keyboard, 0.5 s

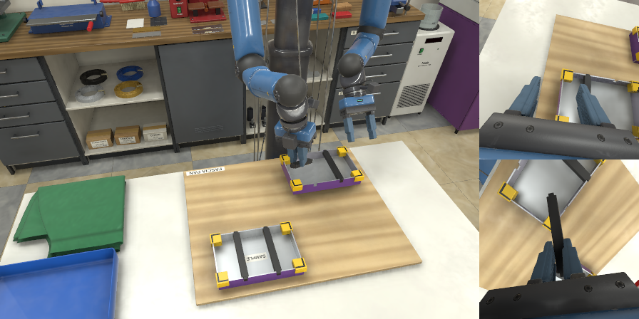R 151 648 701, 18 98 1, 85 -15 -50, 17. L 364 677 832, 13 71 -69, -98 0 -19, 60. Base. Camera 840, -1 68 74, 100 2 0

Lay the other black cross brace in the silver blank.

R> a3 r1 w8 k11 q51 j2 x15 L> d31 r21 w10
